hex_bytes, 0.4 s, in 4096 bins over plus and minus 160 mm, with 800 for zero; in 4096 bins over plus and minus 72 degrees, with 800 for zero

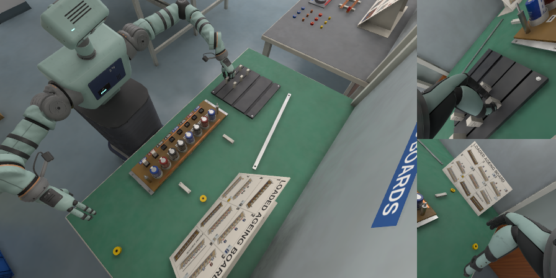R -403 602 98, 0 100 0, 84 0 -55, 81, tips 13 -10 103, 18 89 104, 3 90 105. L 77 790 774, 0 100 0, -76 0 65, 3, tips 12 -27 104, 13 -48 106, 5 -37 62. Base. Camera 832, -3 89 46, 100 3 0

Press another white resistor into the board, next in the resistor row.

8008008008008008000008008008008008008008008008008357F9771800800800FED8027B57E180E84D7D98007FE7E0800800800
